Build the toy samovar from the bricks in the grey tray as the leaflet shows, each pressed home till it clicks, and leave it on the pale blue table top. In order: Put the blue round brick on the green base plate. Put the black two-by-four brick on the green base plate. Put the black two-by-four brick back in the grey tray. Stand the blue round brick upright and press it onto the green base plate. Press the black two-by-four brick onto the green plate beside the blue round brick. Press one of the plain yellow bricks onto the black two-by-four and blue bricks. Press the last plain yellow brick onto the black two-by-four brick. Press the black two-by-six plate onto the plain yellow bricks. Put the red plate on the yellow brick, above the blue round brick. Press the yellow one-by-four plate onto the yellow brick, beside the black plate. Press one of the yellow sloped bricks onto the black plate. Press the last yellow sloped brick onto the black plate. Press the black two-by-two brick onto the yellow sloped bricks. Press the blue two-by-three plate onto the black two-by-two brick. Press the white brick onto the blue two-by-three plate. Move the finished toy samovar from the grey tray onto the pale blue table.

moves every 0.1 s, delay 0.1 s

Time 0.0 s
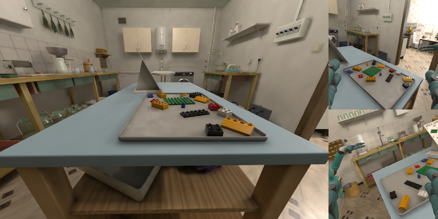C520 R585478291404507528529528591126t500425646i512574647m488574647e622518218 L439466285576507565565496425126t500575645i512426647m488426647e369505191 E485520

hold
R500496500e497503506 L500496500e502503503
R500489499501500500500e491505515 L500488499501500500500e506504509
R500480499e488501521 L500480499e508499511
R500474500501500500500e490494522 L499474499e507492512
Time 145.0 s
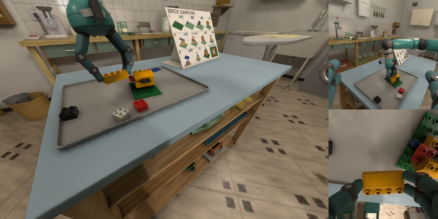C538 R466524323519596480570501571058t500462645i512537646m488537646e528469341 L419462245531507595595496469126t500575645i512426647m488426647e410512139 E454538

R521486542500520499500
R521491541500520499500
R519498538500518499500
R513508525501512499500
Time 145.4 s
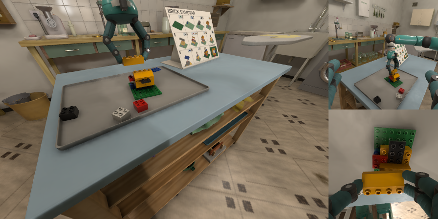C538 R475519341513596475588501547058t500462645i512537646m488537646e541465343 L419462245531507595595496469126t500575645i512426647m488426647e410512139 E454538

R506515511501505500500
R502512503
hold
hold
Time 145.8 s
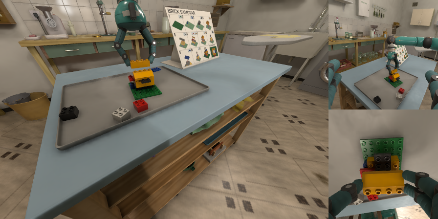C538 R477524346511596474592500540058t500462645i512537646m488537646e545466343 L419462246531507595595496469126t500575645i512426647m488426647e410512139 E454538

hold
R500504499501500501500
R500508499503500502500
R501512500
R501514500
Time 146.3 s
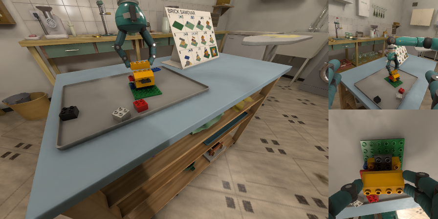C538 R477525345510597476592501540058t500462645i512537646m488537646e546466343 L419462246531507595595496469126t500575645i512426647m488426647e410512139 E454538

R500512499
R500507499
R500503500
hold
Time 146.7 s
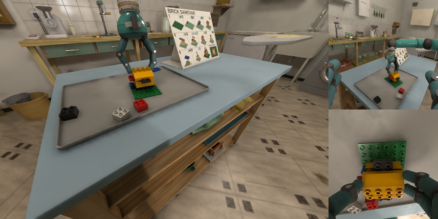C538 R477530345509597477592501540057t500462645i512537646m488537646e546468343 L419462245531507595595496469126t500575645i512426647m488426647e410512139 E454538

hold
R500501500
R500500500
R501500500500500501500
R501501500
R501502500500500501500
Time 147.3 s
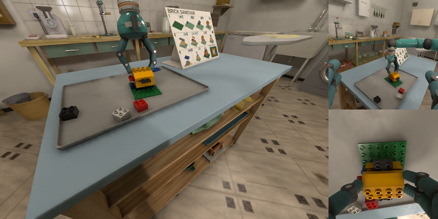C538 R477530345509597477592501540057t500462645i512537646m488537646e546468343 L419462246531507595595496469126t500575645i512426647m488426647e410512139 E454538

R501503500
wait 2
R500501500
R500500500
hold
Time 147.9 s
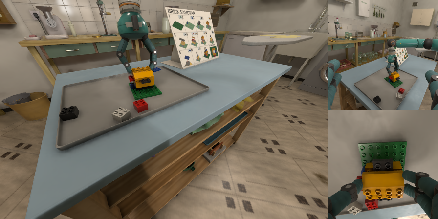C538 R477530345508597477592502540057t500462645i512537646m488537646e547468343 L419462246531507595595496469126t500575645i512426647m488426647e410512139 E454538

R501501500500500501500
R501503500
hold
R500503500
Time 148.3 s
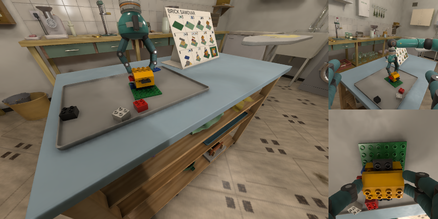C538 R477530345507597477592502540057t500462645i512537646m488537646e547468343 L419462245531507595595496469126t500575645i512426647m488426647e410512139 E454538

hold
hold
R501503500
hold
hold
hold
R500503500
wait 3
R501501500
R501500500
R500501500500500501500
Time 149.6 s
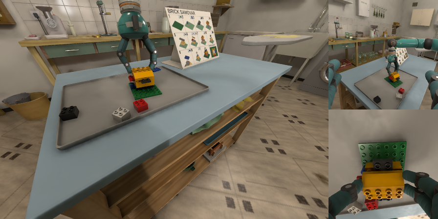C538 R477529345508597477592502540057t500462645i512537646m488537646e547468343 L419462246531507595595496469126t500575645i512426647m488426647e410512139 E454538

R500502500501500501500
R500503500
hold
R500504500
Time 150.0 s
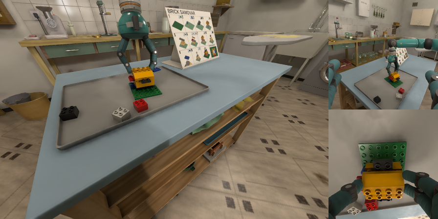C538 R477530345507597478592502540057t500462645i512537646m488537646e548468343 L419462245531507595595496469126t500575645i512426647m488426647e410512139 E454538

hold
hold
R500498500
R500494500
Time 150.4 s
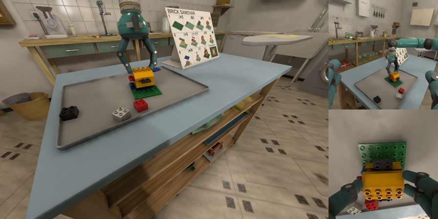C538 R477530345507597478592502540057t500462645i512537646m488536646e547468343 L419462245531507595595496469126t500575645i512426647m488426647e410512139 E454538

hold
R500497500
hold
hold
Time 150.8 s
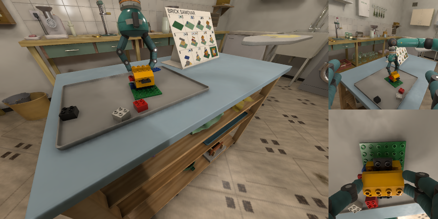C538 R478528345507597478592503540057t500462645i512537646m488537646e548467343 L419461245531507595595496469126t500575645i512426647m488426647e410512139 E454538

R500503500
R500505500499500499500
R500505500e497499500
R500504500
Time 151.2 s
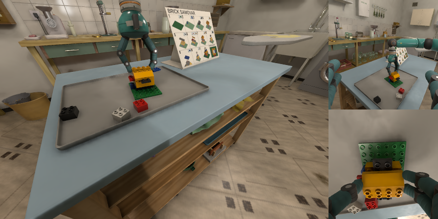C538 R478529345507597477592502540057t500462645i512537646m488537646e547468343 L419461245531507595595496469126t500575645i512426647m488426647e410512139 E454538

R500503499
hold
hold
R500505500
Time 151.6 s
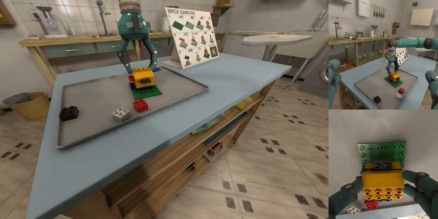C538 R478530345508597477592502540057t500462645i512537646m488537646e547467343 L419462245531507595595496469126t500575645i512426647m488426647e410512139 E454538

R500508500
R500511500
R500514500
R500516500
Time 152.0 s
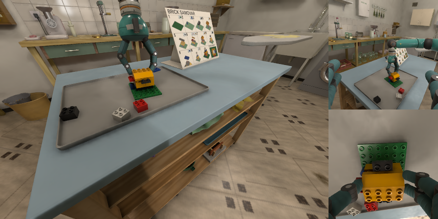C538 R477531346507597477592502540057t500462645i512537646m488537646e547468343 L419462245531507595595496469126t500575645i512426647m488426647e410512139 E454538

R501517500
R501517500
hold
R501513500
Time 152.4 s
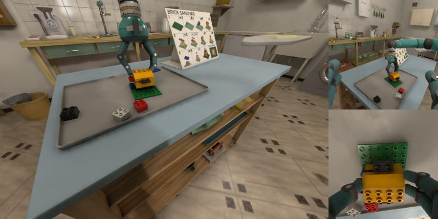C538 R477532346507597478592502540057t500463645i512538646m488537645e546468344 L419462245531507595595496469126t500575645i512426647m488426647e410512139 E454538

R501509500
R501504500
R501501500
R501501500
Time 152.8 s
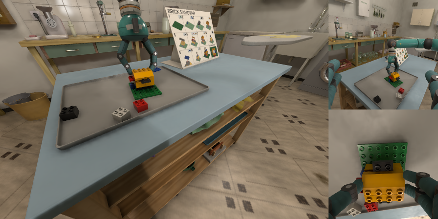C538 R477531345508597477592502540057t500463645i512538646m488537646e547468343 L419462246531507595595496469126t500575645i512426647m488426647e410512139 E454538

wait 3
R500501500t500518496i500486498m500485498
Rt500506500i500495500m500495500
R500500500t500499500i500501500m500501500
Rt500498500i500502500m500502500
R500499500t500497500i500503500m500503500
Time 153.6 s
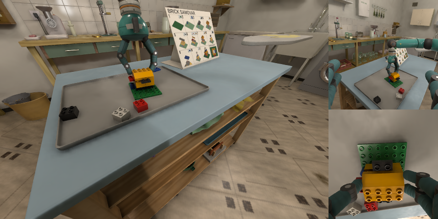C538 R477531345508597477592502540061t500460645i512538646m488538646e547468343 L419461245531507595595496469126t500575645i512426647m488426647e410512139 E454538

R500496499t500497500i500504500m500504500
R499487498500499500500t500495500i500505500m500505500
R495480496500496501500
R485480486501486502500i500502500
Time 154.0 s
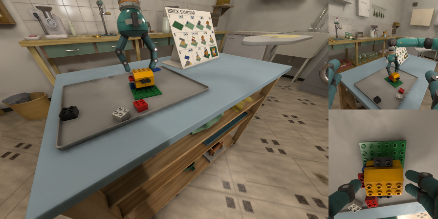C538 R477527345508597478591502541069t500456645i512543646m488543646e547467343 L419461245531507595595496469126t500575645i512426647m488426647e410512139 E454538

R476486475502475503500t500499500
R470495469502468504500
R468502467502466505500
R467505466502466505500
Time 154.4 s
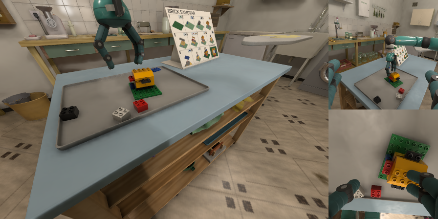C538 R467522334510598484569505572072t500455645i512544646m488544646e539465343 L419462245531507595595496469126t500575645i512426647m488426647e410512139 E454538

R468506466502466505500
R467506466502466505500
R468506467502466505500
R468505467502466506500
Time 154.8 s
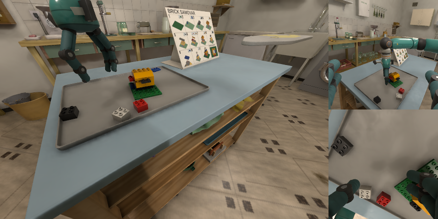C538 R453524320508599492524505597072t500455645i512544646m488544646e524468340 L419462246531507595595496469126t500575645i512426647m488426647e410512139 E454538

R469506467502466506500
R469510468502467505500
R471514471502470505500
R482520481502480503500
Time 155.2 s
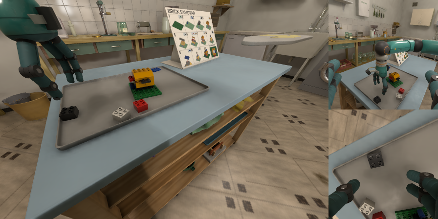C538 R439528306502600498474502597072t500455645i512544646m488544646e510470334 L419462245531507595595496469126t500575645i512426647m488426647e410512139 E454538

R492521491501491502500
R498515498500497501500
R500505500
hold
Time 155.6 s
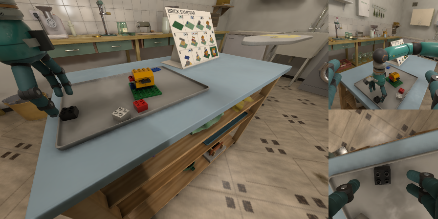C538 R435535302500600500461500592072t500455645i512544646m488544646e505474331 L419462245531507595595496469126t500575645i512426647m488426647e410512139 E454538

hold
R501502500t500504500i500496500m500495500
R501504500499500500500t500512500i500488500m500488500
R501504500t500512500i500488500m500488500
R501503500t500511500i500489500m500489500
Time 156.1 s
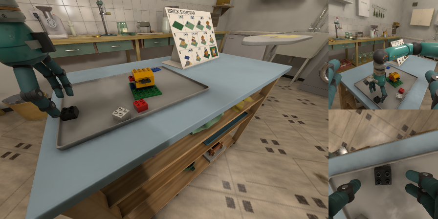C538 R436535302500600499461500592065t500458645i512540647m488540646e506475331 L419462245531507595595496469126t500575645i512426647m488426647e410512139 E454538

R501504500t500505499i500496499m500496500
R501505500t500502500i500497500m500498500
R500504500499500501500t500505499i500496499m500496499
R500504500t500513497i500490498m500490498
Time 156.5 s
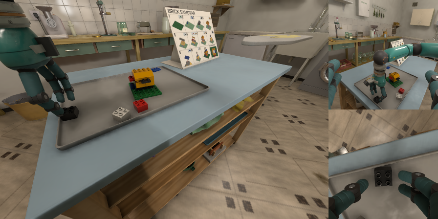C538 R436537302500600499461501592045t500469645i512531646m488531646e506476331 L419462245531507595595496469126t500575645i512426647m488426647e410512139 E454538

R501505500t500502500i500499500m500499500
R501506500t500497501m500501501
R500509500
R500511500i500502501
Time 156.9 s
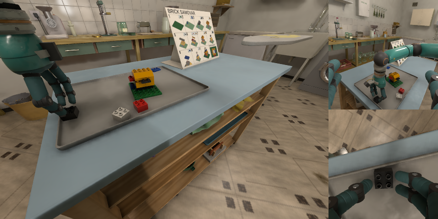C538 R436539302499600498461501592036t500473644i512527646m488527646e507477331 L419462245531507595595496469126t500575645i512426647m488426647e410512139 E454538

R500507500
R500502500
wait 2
Rt500504500i500495500m500496500
hold
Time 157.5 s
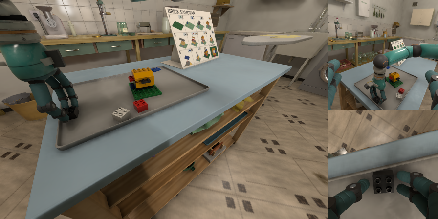C538 R436542302499600498461501592042t500470645i512529647m488529646e507478331 L419462245531507595595496469126t500575645i512426647m488426647e410512139 E454538

Rt500504500i500495500m500495500
Rt500504500i500495500m500496500
Rt500504500i500495500m500496500
Rt500504500i500495500m500496500
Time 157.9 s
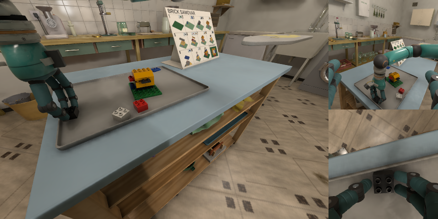C538 R436542302499600498461501592032t500474645i512524647m488524646e507478331 L419462245531507595595496469126t500575645i512426647m488426647e410512139 E454538

Rt500499500i500499500m500496500
Rt500504499i500496499m500497499
Rt500513496i500490497m500491498
Rt500522492i500484494m500486495
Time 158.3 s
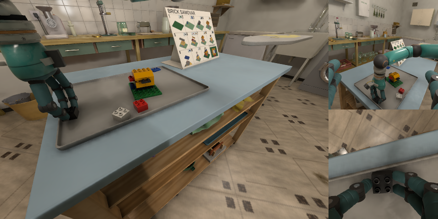C538 R436542302499600498461501592029t500475645i512521647m488521646e507478331 L419462245531507595595496469126t500575645i512426647m488426647e410512139 E454538

R502497502500502500500t500523491i500483494m500484495
R506490505500506500500i500482494m500483494
R513485512500514500500
R521484519500523500500
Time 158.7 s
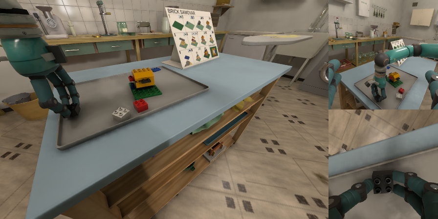C538 R438539304499600498467501594026t500478645i512521647m488521646e508478332 L419462245531507595595496469126t500575645i512426647m488426647e410512139 E454538

R528484524500529499500
R531484527500531499500
R530484528500532500500
R530484527500532499500
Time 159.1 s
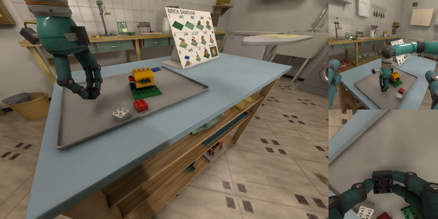C538 R450532314499600499509501600026t500478645i512520647m488521646e521474338 L419462245531507595595496469126t500575645i512426647m488426647e410512139 E454538

R531484527500533499500e534485510
R530484527500532500500
R530484527501532500500
R531484526500532499500
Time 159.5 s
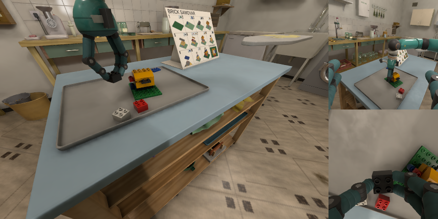C538 R463526326499600499555501584026t500478645i512520647m488521646e536468342 L419462245531507595595496469126t500575645i512426647m488426647e410512139 E454538

R530484527500532499500
R529486526500531499500
R524493522500526499500
R516504514501516499500
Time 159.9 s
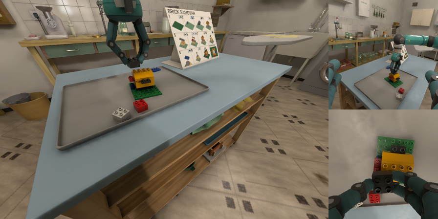C538 R476519337500600499587501550026t500478645i512520647m488521646e550463343 L419462245531507595595496469126t500575645i512426647m488426647e410512139 E454538

R508509507501508499500
R502506502500503500500
hold
hold
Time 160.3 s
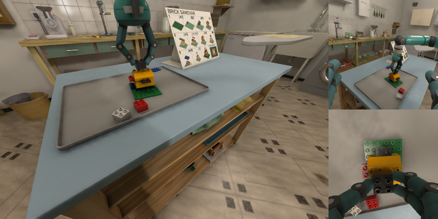C538 R479522340500600499592500539026t500478645i512520647m488521646e555463343 L419462245531507595595496469126t500575645i512426647m488426647e410512139 E454538

R501503502
R502506504501501499500
R502507504
R500505501
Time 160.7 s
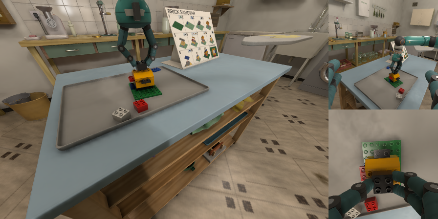C538 R479523341501600500592499538026t500478645i512520647m488521646e555463343 L419462245531507595595496469126t500575645i512426647m488426647e410512139 E454538

hold
hold
R500506500
R500510500
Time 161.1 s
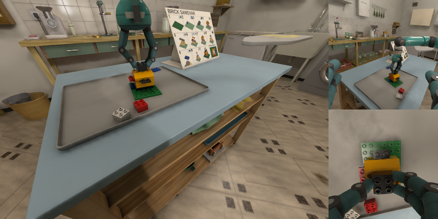C538 R479524341501600500592499538026t500478645i512521647m488521646e555464343 L419462245531507595595496469126t500575645i512426647m488426647e410512139 E454538

R500514499
R500515499
R501515500
R501514500
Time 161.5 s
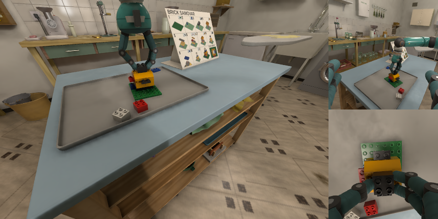C538 R479526342500600501592499538025t500479644i512521646m488522646e554465343 L419462245531507595595496469126t500575645i512426647m488426647e410512139 E454538

R501511500
R501507500
R500504500
R500501500
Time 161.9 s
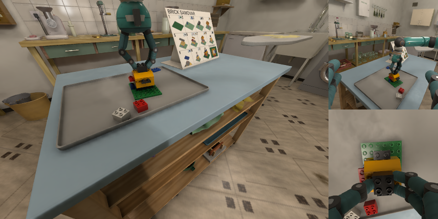C538 R479525341501600501592499538025t500479644i512521646m488521646e554464343 L419462246531507595595496469126t500575645i512426647m488426647e410512139 E454538

R500501500
R500501500
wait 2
Rt500511496i500490497m500491497
R500500500t500501500i500499500m500500501
Rt500499500i500501500m500502500
Rt500498500i500503500m500503500
Rt500497500i500504500m500504500
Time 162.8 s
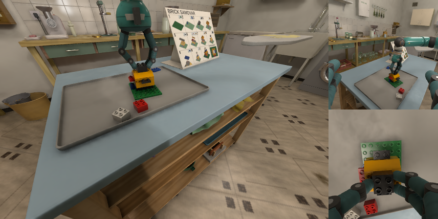C538 R479525341501600500592499538029t500477645i512523647m488523647e555464343 L419462245531507595595496469126t500575645i512426647m488426647e410512139 E454538

Rt500497500m500503500
Rt500497500
Ri500503500m500502500
Rt500498501
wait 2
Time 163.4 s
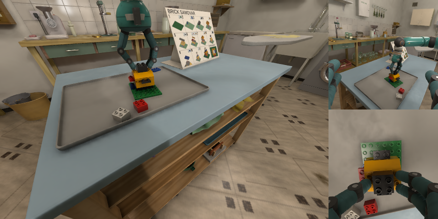C538 R479525341501600500592499539038t500472645i512528647m488527647e555464343 L419462245531507595595496469126t500575645i512426647m488426647e410512139 E454538

Rt500499500
R500499500
R500497500
R501493501500503500500
R501488504500507500500
R501489510500515500500
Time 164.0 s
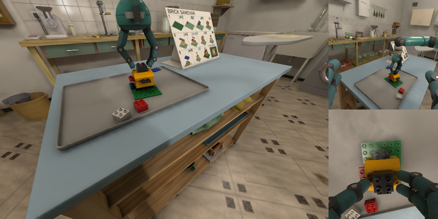C538 R479524341501600500593499537040t500471646i512528647m488528647e555464343 L419462245531507595595496469126t500575645i512426647m488426647e410512139 E454538

R502496517500525501500
R503502521500531501500
R504504523500534500500
R504505523501535500500
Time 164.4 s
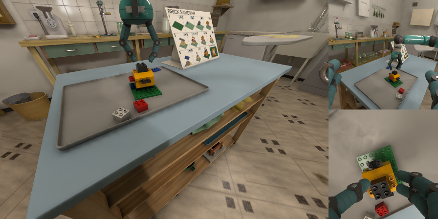C538 R480521348500600500600500505040t500471646i512528647m488528647e556463343 L419462245531507595595496469126t500575645i512426647m488426647e410512139 E454538

R504505523501535500500
R503504523501535500500e499498500
R503504523501534500500
R504504524501535500500
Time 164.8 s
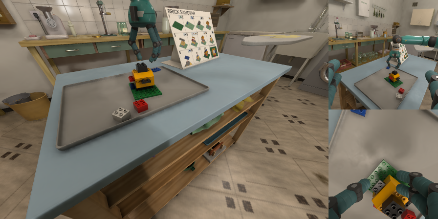C538 R482523358500600499589499454040t500471646i512528647m488528647e556463343 L419462245531507595595496469126t500575645i512426647m488426647e410512139 E454538

R504505523501535500500
R503504523501534500500
R503504523501534500500
R503504523501535501500
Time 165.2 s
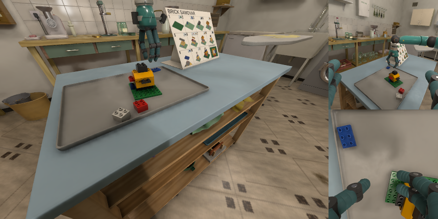C538 R483525368501600499554499416040t500471646i512528647m488528647e554464343 L419462245531507595595496469126t500575645i512426647m488426647e410512139 E454538

R503504522501535501500
R504505523501535500500
R504504523501534500500
R503504523501534500500
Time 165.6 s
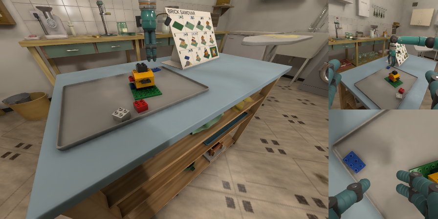C538 R485527378500600500504500400040t500471646i512528647m488528647e552466343 L419462245531507595595496469126t500575645i512426647m488426647e410512139 E454538

R503504523501535500500
R503504522501535500500
R504504522501534500500
R503509518501528500500
